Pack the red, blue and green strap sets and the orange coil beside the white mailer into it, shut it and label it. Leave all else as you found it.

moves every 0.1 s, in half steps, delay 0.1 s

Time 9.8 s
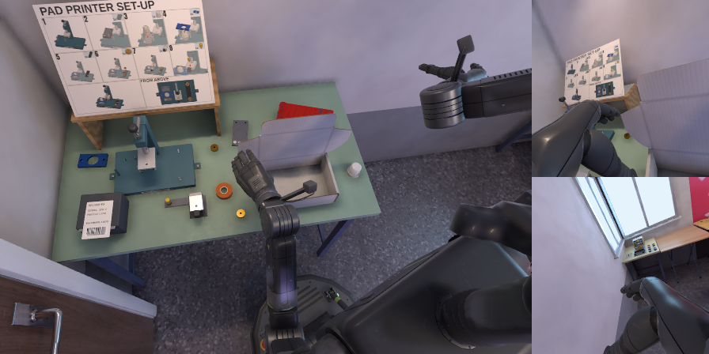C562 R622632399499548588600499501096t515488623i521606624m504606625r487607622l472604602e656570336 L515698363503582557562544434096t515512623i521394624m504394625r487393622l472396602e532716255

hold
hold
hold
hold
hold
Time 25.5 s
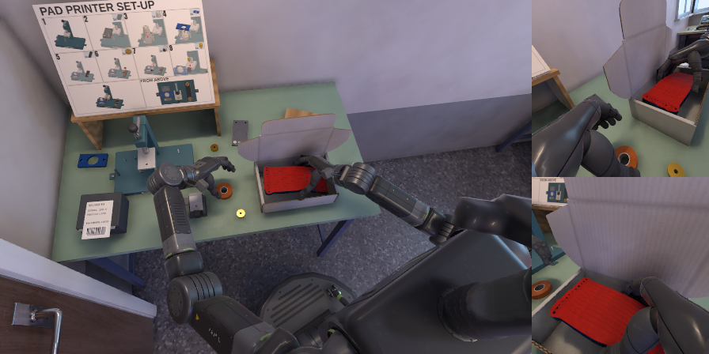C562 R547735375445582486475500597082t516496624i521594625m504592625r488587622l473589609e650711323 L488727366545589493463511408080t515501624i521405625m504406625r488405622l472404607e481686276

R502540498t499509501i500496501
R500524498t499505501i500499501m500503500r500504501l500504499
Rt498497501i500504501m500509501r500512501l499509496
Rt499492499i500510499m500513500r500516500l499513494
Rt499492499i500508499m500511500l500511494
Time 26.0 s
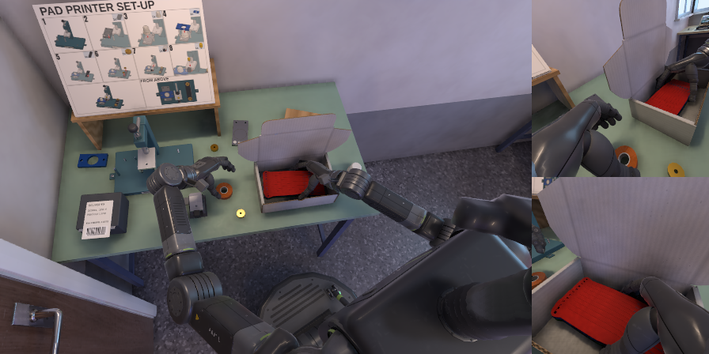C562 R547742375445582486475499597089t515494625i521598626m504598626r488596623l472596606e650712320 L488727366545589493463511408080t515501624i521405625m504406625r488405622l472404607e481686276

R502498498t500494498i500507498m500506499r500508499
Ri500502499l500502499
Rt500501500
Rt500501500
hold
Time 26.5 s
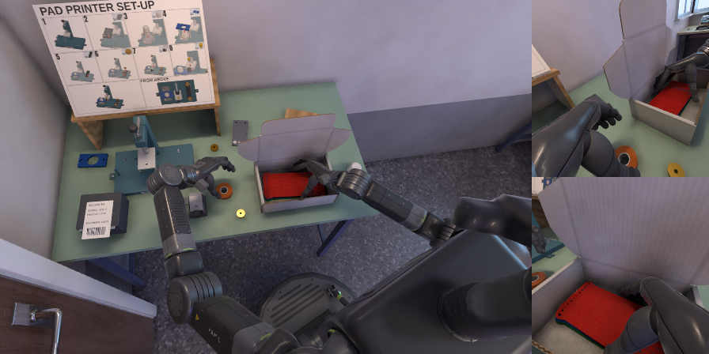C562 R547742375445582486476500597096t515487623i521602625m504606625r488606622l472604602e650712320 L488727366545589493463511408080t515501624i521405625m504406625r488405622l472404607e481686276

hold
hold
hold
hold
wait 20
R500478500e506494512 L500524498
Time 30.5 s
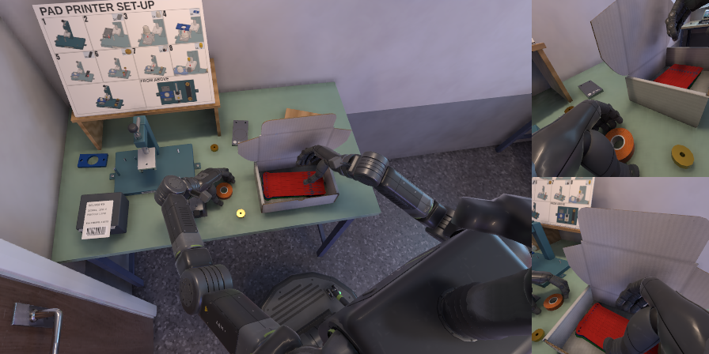C562 R548714372445582486475500597048t515511625i521574625m504574625r488577622l473580609e648709328 L488745367545589493464511407065t515494625i521414625m504414625r488413622l472410609e486687281

Rt500510500i500497500m500497500r500495500l500496500 Lt500490500i500505500m500505500r500505500l500511500
Rt500501500i500497500l500497500 Lt500501500m500501500r500505500l500505500
Rt500507498i500494499m500496499 Lt500495499i500502500m500503499r500504500l500505500
Rt500504500i500499500m500499500 Lt500487498i500506499m500506498r500504500
Rt500506499i500498499m500499500 Lt501479496i500509498m500507498r500502500
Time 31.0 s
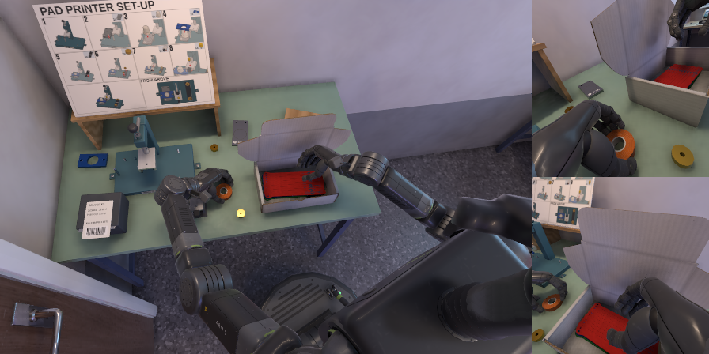C562 R548714372445582486475500597029t515523624i521565625m504567625r488568622l472571610e648709328 L488745367545589493464511407049t516487625i521424625m504421626r488424622l472422609e486687281

Rt500499501i500503501m500501501 Lt500481497r500503499
Rt500500501 Lt500479496i499511498m501511498l500504500
Rm500501500
Ri500501500 Li499509499m501512498
Li500508499
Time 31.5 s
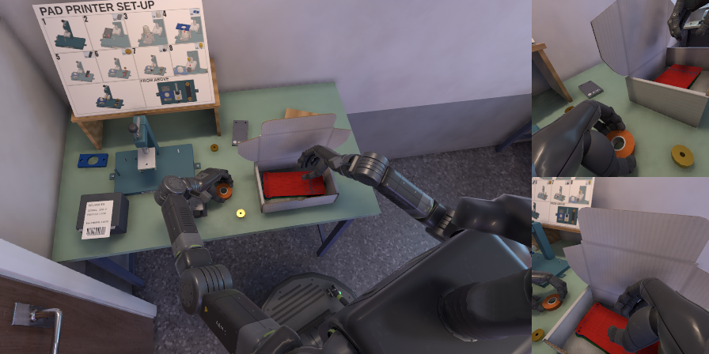C562 R548714372445582486475500597026t515526625i521567626m504567626r488568622l472570610e648709328 L488745367545589493464512407044t516484624i521429624m504421625r487425621l472428609e486687281

hold
Lt499480496i500505499
Lt498481496i499504499
L500496498t498483497i499503499m500511497r500502500
L500478498
L500454498t499484497i500502500
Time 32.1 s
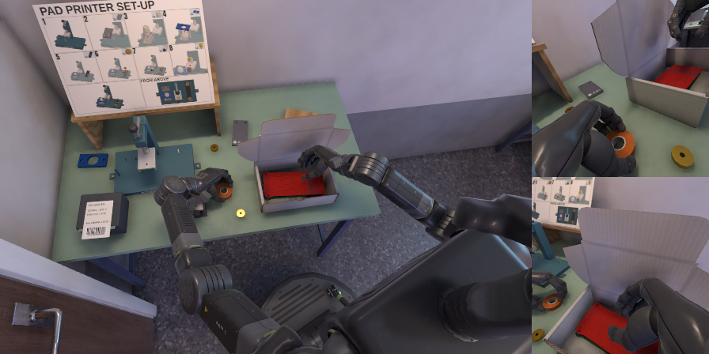C562 R548714372445582486475500597026t515527625i521567626m504567625r488568622l472570610e648709328 L488744367545589493464512407043t516484624i521431624m504421626r487425621l472428609e486687281

L502434500
L502424498m501511497
L502414498t498485498
L500406498
L500420500
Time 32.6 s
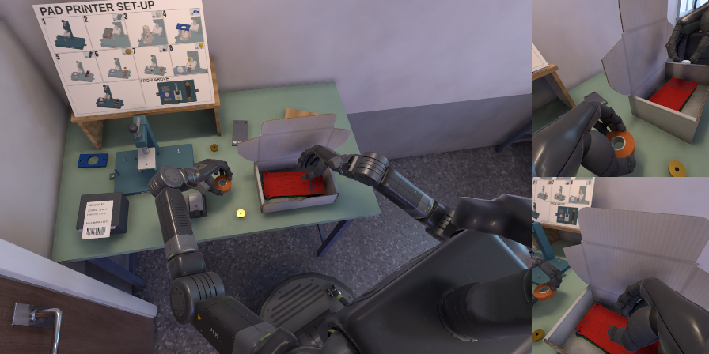C562 R548714372445582486475500597026t515527625i521567626m504567625r488568622l472570610e648709328 L488728366545589493464511407043t516484624i521431625m503421626r487425622l472428609e481687276

L500440498
L502466498t499485498i500501500
Lt499486498e492492498
hold
Li499500500
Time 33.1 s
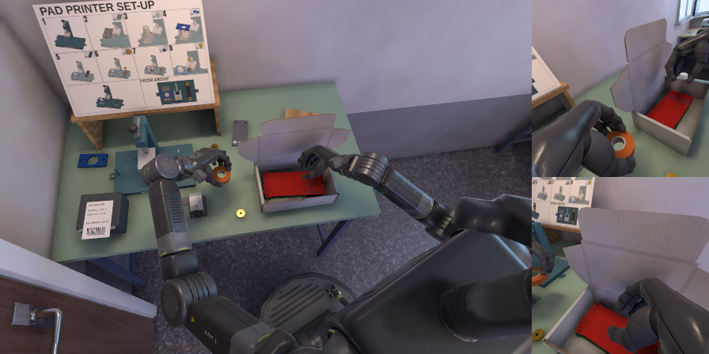C562 R548714372445582486475500597026t515527625i521567626m504567625r488568622l472570610e648709328 L488715366545589493464511407043t515484624i521431625m503421626r487425622l472428609e478684275

B499501499
B492505491
B480514478
B469522466
B465526461
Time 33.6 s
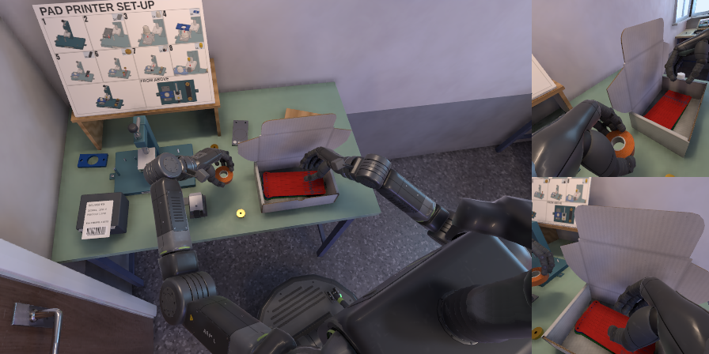C562 R551715370444582487478500598026t515527625i521567626m504567625r488568622l472570610e649709321 L491715366545589491461511408043t515484624i520431625m503421626r487425622l472428609e478683274

B468524465
B476517475
B489508487
B497504486
B496506472
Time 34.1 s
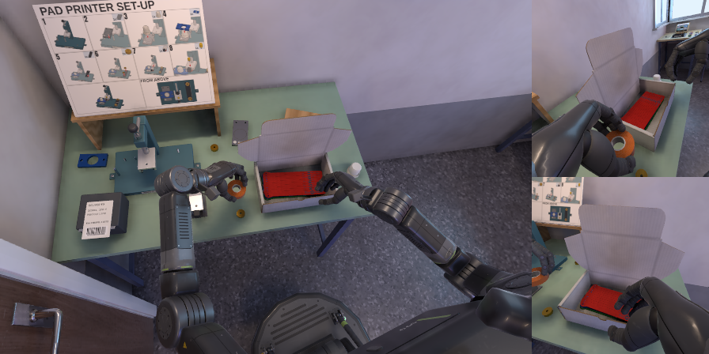C562 R560713352443582495489499599026t515527625i521567626m504567625r488568622l472570610e653709297 L500714354544589488452512413043t515484624i520431625m503421626r487425622l472428609e478683268

B491511454
B488514444
Lt498487498 B487515442
B488513448
B491510461
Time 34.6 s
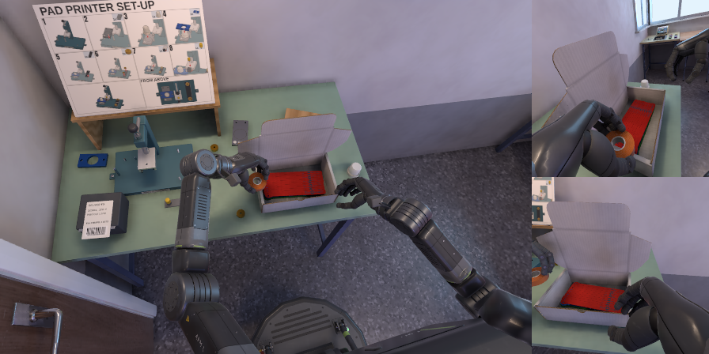C562 R576714348443582504506499600026t515527625i521567626m504567625r488568622l472570610e658709277 L517714361541589480438512423043t515484624i520431625m503421626r487425622l472428609e479683277

B496505479
hold
hold
hold
hold
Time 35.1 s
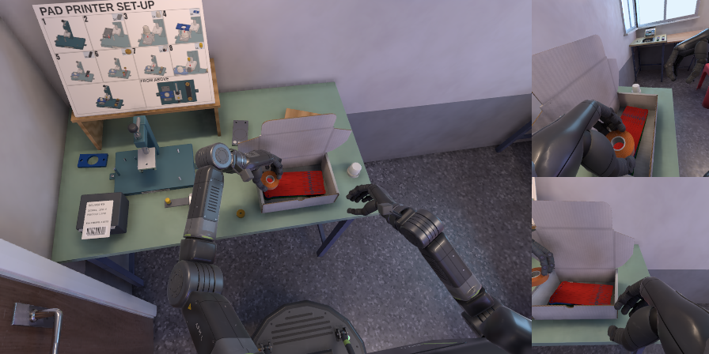C562 R582714346444582508513500599026t515527625i521567626m504567625r488568622l472570610e658709268 L524715363539589477432511427043t515484624i520431625m503421626r487425622l472428609e481683282

hold
hold
hold
hold
R500478526500494494500 L508500500500486500500
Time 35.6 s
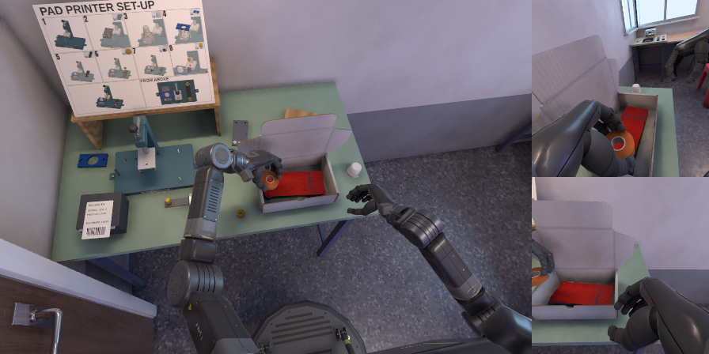C562 R582714346444582508513500599026t515527625i521567626m504567625r488568622l472570610e658709268 L524715363540589477432511427043t515484624i520431625m503421626r487425622l472428609e481683282

R498458554500488488500 L516502500500472500500
R497442574500484484500 L522504502500466500500
R499436584500484480500 L524504504500466500500
R499434590500484480500 L526504506500466500500
R495436592500484482500 L528504506500466500500
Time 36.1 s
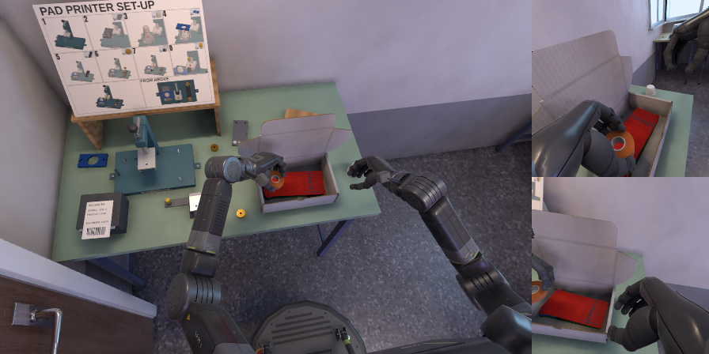C562 R582702363454589502501499600026t515527625i521567626m504567625r488568622l472570610e655702288 L529716364544589487453511412043t515484624i520431625m503421626r487425622l472428609e480689276

R493442594500484484500 L532504508502466500500
R489450596502484484500 L534506510502466500500
R483462598502486484500 L538508514500464500500
R475474598502486484500 L540508518500464500500
R473488582502490488500 L544508520500466500500
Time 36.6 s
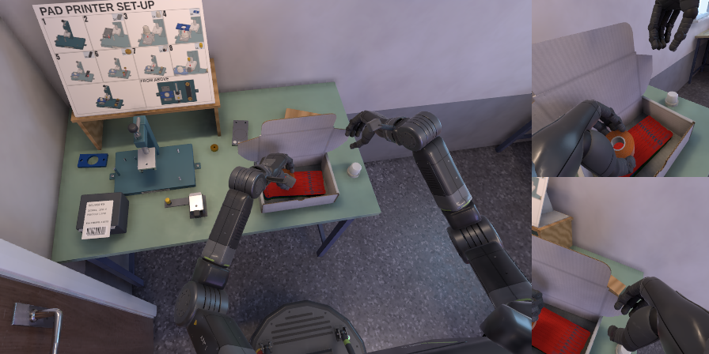C562 R579690389469595496486500599026t515527625i521567626m504567625r488568622l472570610e644684312 L538718369545589502483511402043t515484624i520431625m503421626r487425622l472428609e484694272

R477498562502492492500 L546508524502468500500
R488502532502496494500 L544508524502470500500
L540508520500474500500e542506514
L524504512500486500500e520498512
L508498504e506498506
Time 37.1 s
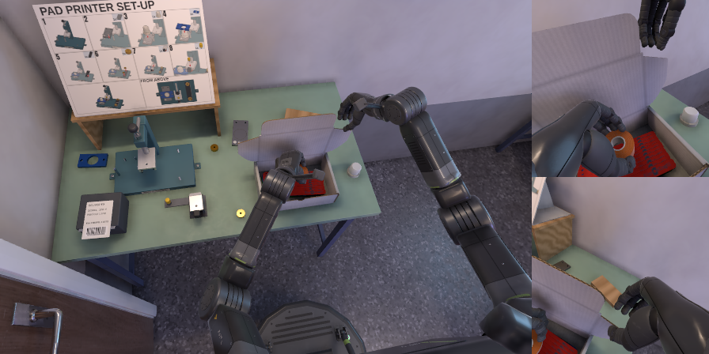C562 R576690400475597494481501598026t515527625i521568626m504567625r488568622l472570610e635674320 L549721375543589514509511401043t515484624i520431625m503421626r487425622l472428609e496699274

Le502498502
hold
hold
hold
L500500498
hold
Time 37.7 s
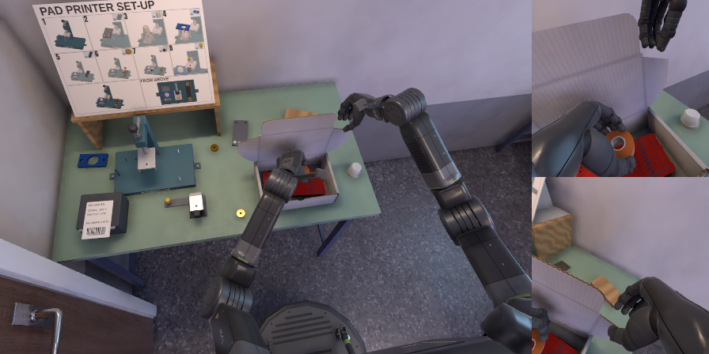C562 R576690400475597495481500598026t515527625i521568626m504567625r488568622l472570610e635674319 L549721376543589515510511401043t515484624i520431625m503421626r487425622l472428609e497698275

R498500498
hold
hold
hold
R500496496 L500526498
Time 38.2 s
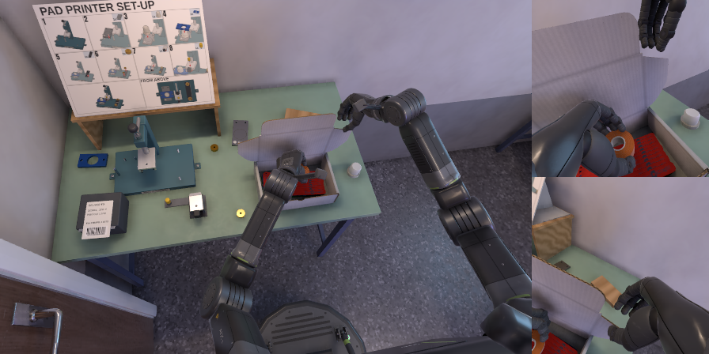C562 R575690400475597495481500598026t515527625i521568626m504567625r488568622l472570610e635674319 L549721376543589515510511401043t515484624i520431625m503421626r487425622l472428609e497698275

L500554498
L500562496
L498552498
L498546498
L500538498t498490499i500499501m501508498r501502500
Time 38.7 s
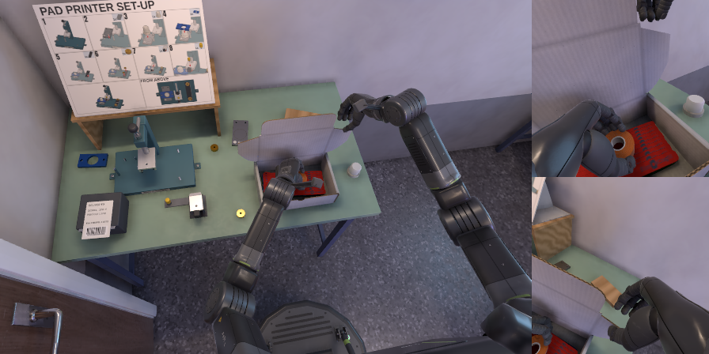C562 R575690400475597495481500598026t515527625i521568626m504567625r488568622l472570610e635674319 L549735376543589514510511401043t515484624i520431625m503421626r487425622l472428609e499701272

L500520498t499497500i500499500m500503499r500501500
Lt500501500m500499500r500499500l500499500
L498500498500498502500t500501500i500498500m500499500l500498500
L500500498t500501500i500497500m500498500r500498500l500497500
L502500498500500500500t500502500i500496500m500498500r500497500l500497500
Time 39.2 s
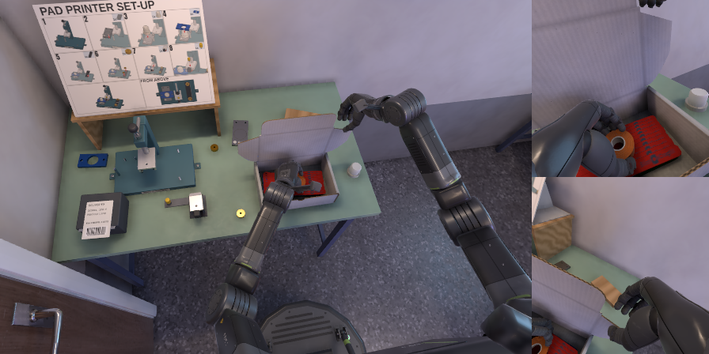C562 R575690400475597495481500598026t515527625i521568626m504567625r488568622l472570610e635674319 L549739376543589515510512401046t515486624i521430625m503419626r487424622l472427609e500702272

Lt500505500i500491501m500495500r500493500l500493500
Lt500509499i500481500m501489499r500489500l500484499
Lt500509500i500478500m501487499r500489500l500484499
Lm501491499
Li500497500m501500500
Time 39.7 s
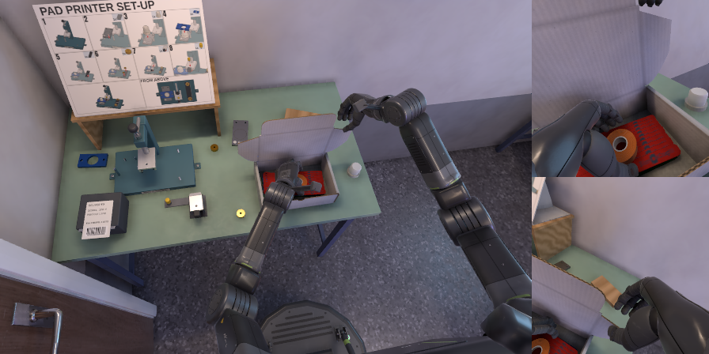C562 R575690400475597495481500598026t515527625i521568626m504567625r488568622l472570610e635674319 L549739376543589515510512401074t515496624i521408625m504406625r487411622l472409608e500702272

Li500504500m500504500
R500498498
Lm500502500
Lm500501500
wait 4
L498496498
hold
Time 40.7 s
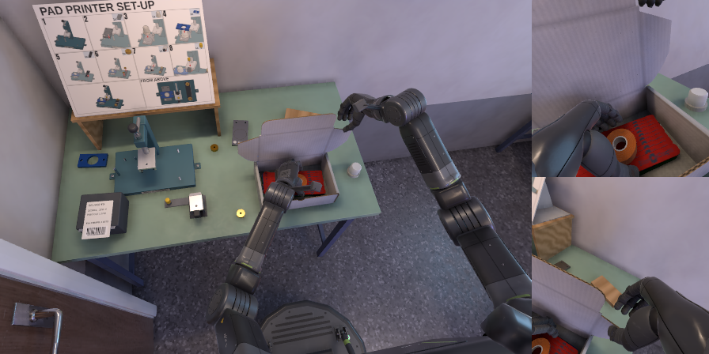C562 R576690400475597495481500598026t515527625i521568626m504567625r488568622l472570610e635674319 L549739376543589515510512401073t515497624i521410625m504409625r487409622l472408608e500702272

hold
hold
hold
hold
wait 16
L500472498t500497500i500505500m500503500r501503500l501506501
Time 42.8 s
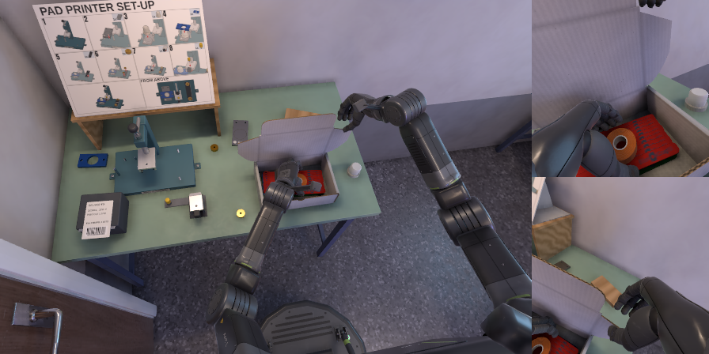C562 R575690400475597495481500598026t515527625i521568626m504567625r488568622l472570610e635674319 L549739376543589515510512401073t515497624i521410625m504409625r487409622l472408608e500702272

L500446498t500492500i500511500m500509500r501509500l501512501
L500420492t500489500i500514500m500512500r500512500l500514501e478486512
L496408482t500489500i500513500m500512500r500512500l500512500e466480514
L472410478498498502500t500490500i500512500m500512500r500512500l500510500e456478508
L442420476494496504500t500490500i500504500m500511500r500511500l500504500
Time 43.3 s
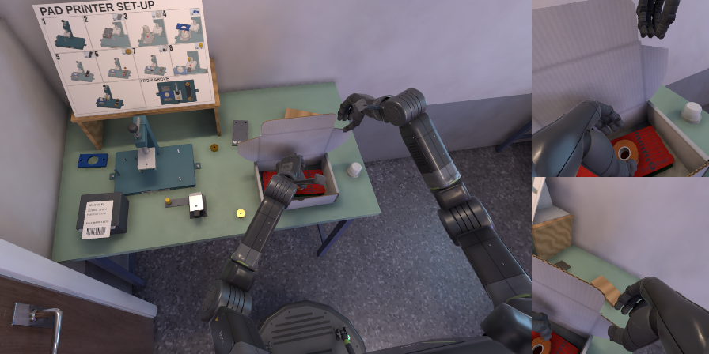C562 R576690400475597495481500598026t515527625i521568626m504567625r488568622l472570610e635674319 L549724374543589515511512401049t515487625i521424625m504421625r487422622l472423609e496699273

L420428481492496506500t500490500i500504500m500505500r500505500l500503500
L412434487492496508500t501500500i500500501m500501500r500503500l500502500
L408432493492494508500t501495499i500506500m500502500
L412430495492494508500t500498500i500501500
L414428503492496510500t500494499i500502499m500501499
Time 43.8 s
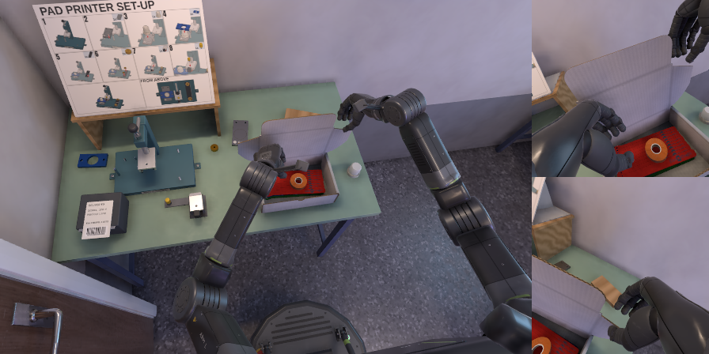C562 R575690400475597495481500598026t515527625i521568626m504567625r488568622l472570610e635674319 L529705370537592512515507401031t515477624i521431626m504431625r488432622l472430609e482692274

L418430515492496510500t500488498i500505499m500503499
L428442541492496510500t500499500i500501500m500501500
L441456564492496510500t500497499i500502500m500502500
L465480570494498510500t500506501i500497501m500499501
L485498560496498508500t500504501
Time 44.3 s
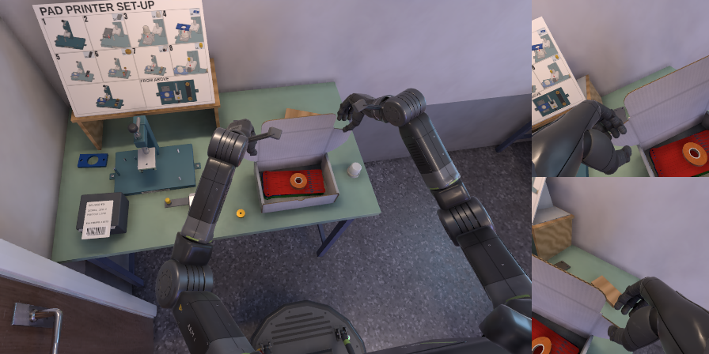C562 R575690400475597495481500598026t515527625i521568626m504567625r488568622l472570610e635674319 L508690378529596506518501402020t515470623i521435625m504434625r488432622l472430609e476677283

L500506534
hold
hold
hold
R494518496 L506520500
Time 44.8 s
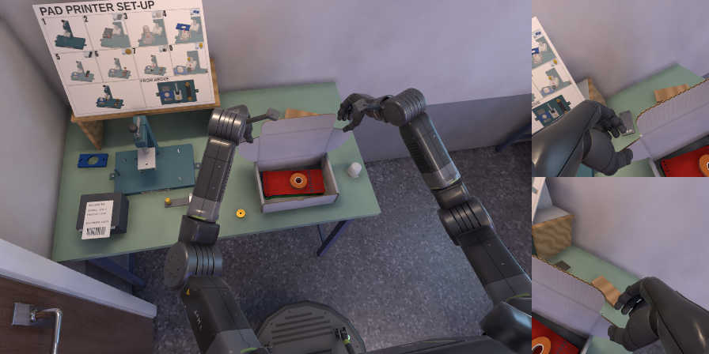C562 R575690400475597495481500598026t515527625i521568626m504567625r488568622l472570610e635674319 L506690387525597504519499402025t515474624i521433626m504433625r488432622l472430609e480673289

R490540496 L512542502
R488548496 L514550502500502500500
R490536498 L512538500
R494520496 L508520498
R498506496
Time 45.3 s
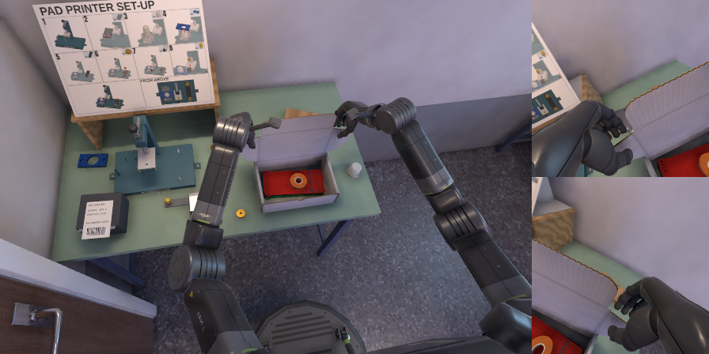C562 R573699400475597495481501598026t515527625i521568626m504567625r488568622l472570610e634678317 L508699388525597504518499402025t515474624i521433626m504433625r488432622l472430609e482676288

hold
Rt500504500i500496500m500497500r500497500l500497500 L500498498t500497500i500504500m500503500r500503500l500503500
Rt500507500i500494500m500495500r500494500l500495500 Lt500494500i500506500m500505500r500505500l500505500
Ri500494500m500495500l500495500 Li500506500m500505500r500506500l500505500
Rt500506500i500494500m500495500r500494500l500494500 Lt500495500i500506500m500506500r500506500l500506500
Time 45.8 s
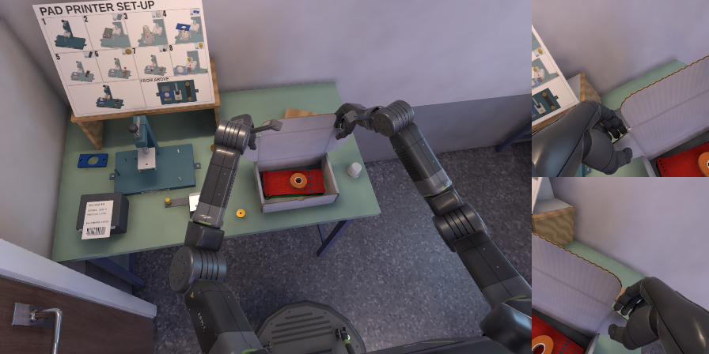C562 R573700399475597495481500598020t515530625i521564626m504565625r488565622l472568610e634678317 L509700387525597504518500402020t515471624i521437626m504436626r488435622l472433609e483677288

Rt500506500i500494500m500495500r500494500l500494500 Lt500496500i500506500m500506500r500506500l500506500
Rt500506499i500493499m500495500r500494500l500494500 Lt500496500i500506500m500506500r500506500l500506500
Rt500506499i500493499m500495500r500494500l500494500 Lt500495500i500507500m500506500r500506500l500506500
Rt500506500i500494500m500495500r500494500l500494500 Lt500495500i500506500m500506500r500506500l500506500
R500498498500502500500t499500500i500501500m500495500l500495500 L502496498500498500500t500495500r500505500l500505500
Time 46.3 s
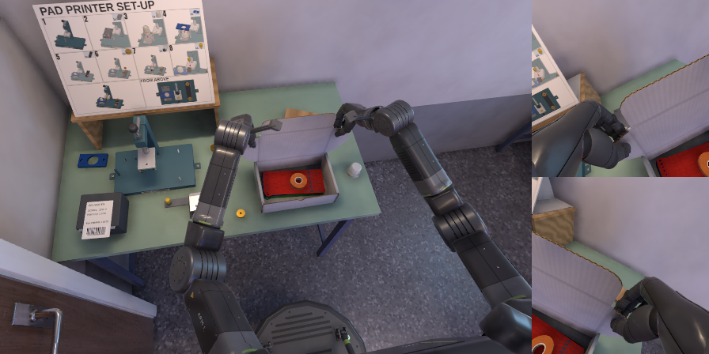C562 R573700399475597495481500598003t515538625i521555625m504557625r488555622l472558610e634678317 L509700387525597504518500402004t515464625i521445626m504445626r488444622l472442610e483677288

R502498496498516500500t500503499i500498499m500499500r500498499l501495500 L502498496498484500500t500498499i500504498m500501499r500505500l500505500
R502500492496530500500t501513495i499494497m500499498r500497499l501495500 L502500492498470498500t501489496i500508497m500502498r500506499l500505500
R502500490496536500500t502523491i499489496m500497498r500497498 L502500490496464498500t502479491i499512495m500505497r501504498
R502502490496538500500t503528487i499486494m500494497r501496498l501497499 L502500490496462498500t503473488i498514494m500506497r501505498
R502502490496538502500t503527488r501496498 L504500490496462498500l501502499
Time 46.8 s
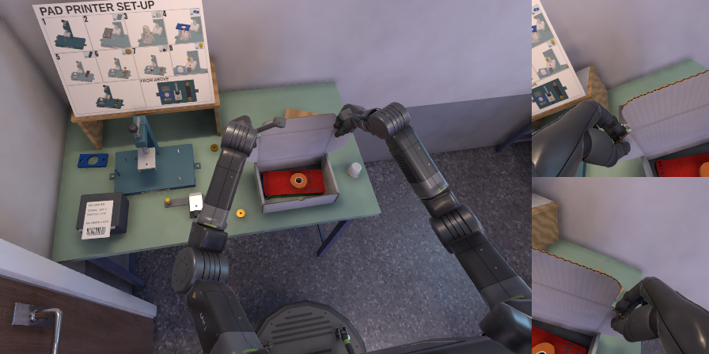C562 R573700399474597497499503600000t515539625i521553625m504554625r487553622l472551610e632680316 L509700387525596507535498407000t515462624i521449626m504448625r487450622l472450610e484678288

R502502490494538502500m501495498 L504500490494462496500r501504498e514500508
R500502490494538502500r500497499l500499499 L502500490494462496500i502514494r501505498
R500502488494540504500 L502500490496462496500r501504498
R500502488494538506500m500496498e482500498 L504502488498462494500
R500502486496538506500 L506502488498462492500
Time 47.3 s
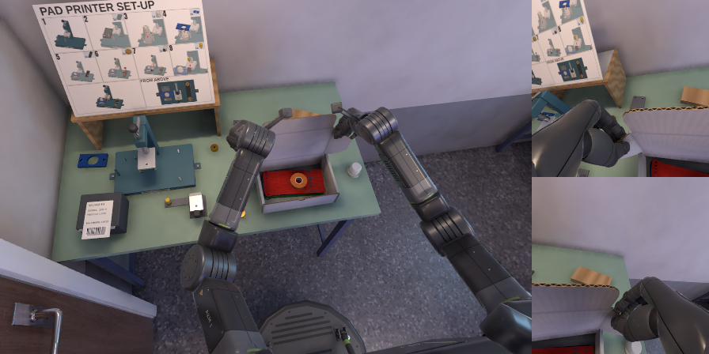C562 R573700397472596503533507594000t516540625i522552625m505553625r487552622l472551609e627682315 L510700385525596512565493425000t515462624i520449625m504449625r488450622l472451609e488679289

R500504486496538506500 L506502488498462492500
R500504484496538508500 L506502486500462492500
R500504482498538510500 L508504486502462490500
R500506482500536512500 L508504484504464488500i499513495l499500500e508508498
R498506482500536512500 L508504484506464488500e498504498
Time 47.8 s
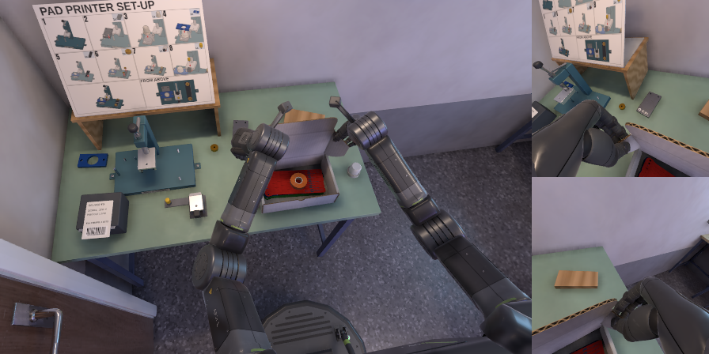C562 R573700393467594511563513577000t516540625i522552625m504553625r487553622l472551609e622683314 L511701382527594522586487451000t515462624i521450625m504449625r488450622l472451609e494682290

R498508482500536514500 L508506484506464488500l501501500e512512496
R498508482502536516500 L508506484508466486500e524522492
R498508482504534518500 L510508484508466484500
R498510482504532518500 L510508484510468484500
R496512480506532520500 L512510484514468484500
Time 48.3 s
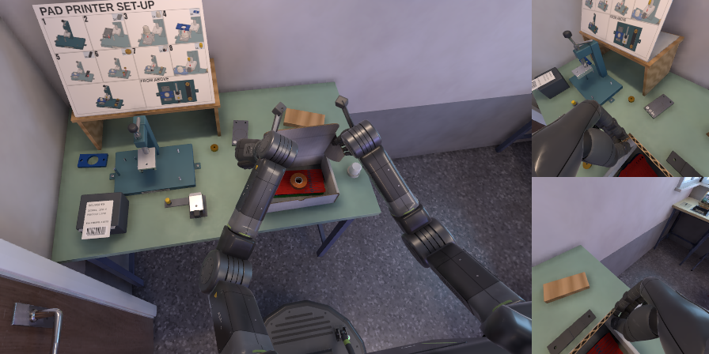C562 R572701390461588525582521554000t516540625i522552625m504553624r487552622l472550609e617688310 L513702378528588537596478480000t515463625i520450625m504449624r488450622l473452609e497686288

R496514478510530522500 L512512482516470484500
R498516476512528522500 L512514480520472484500
R500522470520518518500e516546454 L512520474528482490500
R502528462530510514500e537556440 L512526466534492496500i500511495m501504498r500503499
R504534460536502512500e560554443 L510532462536498502500
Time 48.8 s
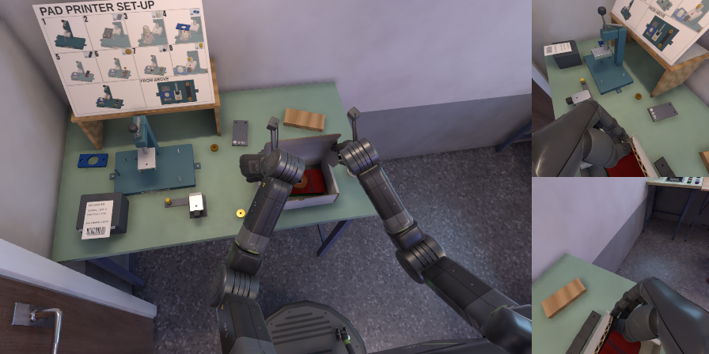C562 R572703385455578543588531535000t516539625i522552625m504554624r487552622l472550609e617696301 L515703374526578557595469499000t515464625i520450625m504449624r488450622l473452609e501695280

R504536462538500510500e580540453 L510534462538500504500
R504538464536498510500e580530457 L510536466538502504500
R504540466536496508500e566528449 L508536468538504506500
R504544468538496506500m500496498r501495498e549532434 L508540468538504508500
R504544472536496506500e535532430 L508540472538504508500i498510496r501505498
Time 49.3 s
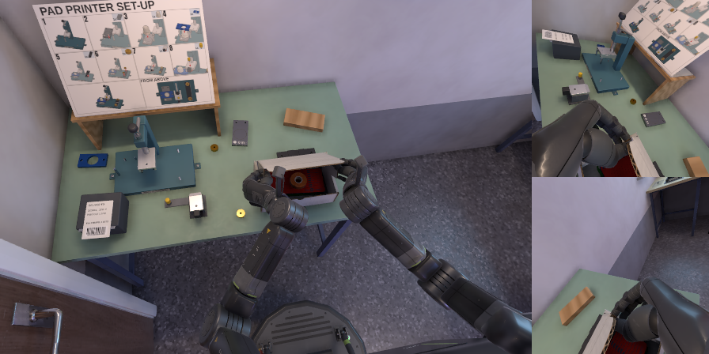C562 R573711376451553569587524543000t515539625i522552625m504554625r487553622l472550609e634707288 L517711365521554582597476491000t515463625i522450625m505448625r487449622l473452609e496708259

R504546474534496506500e529524438 L508540476536504508500
R502542480530496504500 L506536480532504506500
R500528486520496502500 L506524488520504504500
R498510496504496500500 L504506496504502500500
R496492506486496500500 L500488506488502496500e492494518
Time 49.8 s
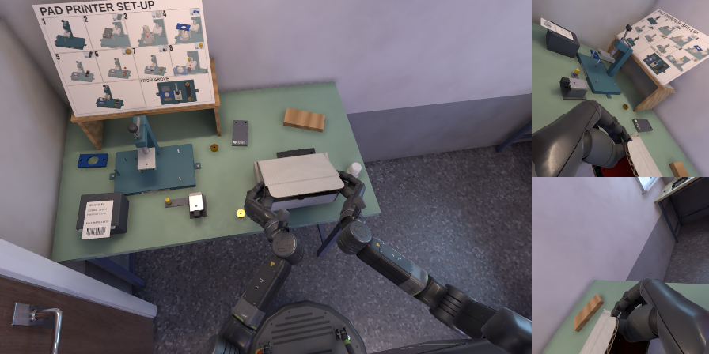C562 R575719370449529581586513550000t515539625i522552625m504554625r487553622l472550609e640712275 L518720360519530594598487484000t515463624i522450626m505448625r487449623l473452609e495712244

R496478512474498498500 L500474514476502494500
R494474516470498496500 L500470518472502494500
R494476516472498496500t502521491i498490496m500497499r501496498e492480544 L500472518474502494500t502479492i499509497m500504499r501504498
R496486510482496498500t501507498i499497499m500499500r500499499e502484536 L502482512482502496500t501493498i500503499m500501500r500502499
Rt500499500i501500500m500501500r500501500l500501500 Lt500501500i500499500m500499500r500499500
